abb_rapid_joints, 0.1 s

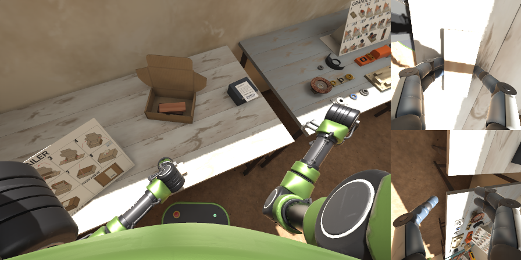R joints 36 5 104 -23 -104 -71, 454 -499 142, 42 0 -91, 75 55 35, 68, tips 0 -43 145, 12 42 147, -12 42 147. L joints -41 -27 112 -39 -73 -103, 295 119 17, 0 0 -100, 88 47 0, 54, tips 0 41 146, 12 -30 147, -12 -29 147. Torso joints 737. Base. Camera 94 0 902, 44 1 -90, 2 -100 0
T_ROB_R: MoveAbsJ [35.7,5.4,104.4,-23.1,-103.7,-71.3], vmax, fine, tool0;
T_ROB_R: g_MoveTo 68.4;
T_ROB_R: Set_thumb [0.0,-43.2,145.0];
T_ROB_R: Set_index [11.5,42.4,146.7];
T_ROB_R: Set_middle [-11.5,42.3,146.8];
T_ROB_L: MoveAbsJ [-41.2,-26.8,111.9,-38.7,-72.7,-103.2], vmax, fine, tool0;
T_ROB_L: g_MoveTo 53.6;
T_ROB_L: Set_thumb [0.0,41.1,145.8];
T_ROB_L: Set_index [11.5,-29.7,146.8];
T_ROB_L: Set_middle [-11.5,-29.4,146.7];
Set_torso [737.1];
Set_base [0.0,0.0,0.0];

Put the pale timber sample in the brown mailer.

T_ROB_R: g_MoveTo 69.0;
T_ROB_R: Set_thumb [0.0,-43.4,145.0];
T_ROB_R: Set_index [11.5,42.7,146.8];
T_ROB_R: Set_middle [-11.5,42.6,146.8];
T_ROB_L: MoveAbsJ [-41.0,-27.1,113.7,-38.4,-73.8,-104.4], vmax, fine, tool0;
T_ROB_L: g_MoveTo 51.4;
T_ROB_L: Set_thumb [0.0,41.1,145.9];
T_ROB_L: Set_index [11.5,-28.7,146.8];
T_ROB_L: Set_middle [-11.5,-28.4,146.7];
